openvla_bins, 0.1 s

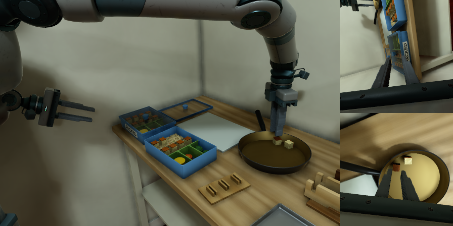R 384 62 876, 8 91 41, 10 40 -91, 25. L -304 6 924, 85 19 49, -30 94 18, 30. Base. Camera 512, -9 -91 -41

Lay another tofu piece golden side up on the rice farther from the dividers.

128 128 128 128 128 128 50 128 128 128 128 128 128 60 128 128 128
